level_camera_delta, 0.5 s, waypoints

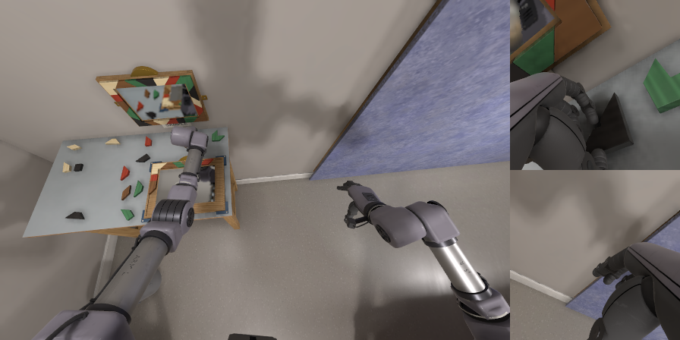R 320 620 155, 0 100 0, 7 0 100, 96, tips 15 -12 123, 26 105 124, 5 106 125, -16 106 122, -40 102 103. L -294 750 498, 0 100 -1, 29 -1 -96, 17, tips 15 -24 108, 23 -69 109, 5 -44 74, -11 -40 66, -27 -38 60. Base. Head 4 65. Camera 759, 0 91 42, 100 0 0

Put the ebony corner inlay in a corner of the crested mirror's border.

R500500500 L500508500500500500494t501496499i499507500m500500499r500500499l500500499 B500500500
